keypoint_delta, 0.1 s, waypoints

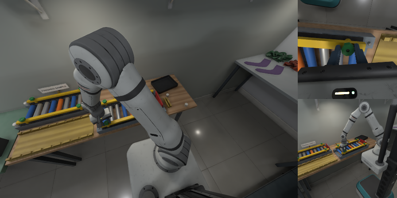R -288 641 291, 0 100 0, -88 0 -48, 33. Base. Camera 740, 0 79 61, 100 0 0

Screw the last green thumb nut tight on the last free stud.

R499500500489500496512500503 B500500500
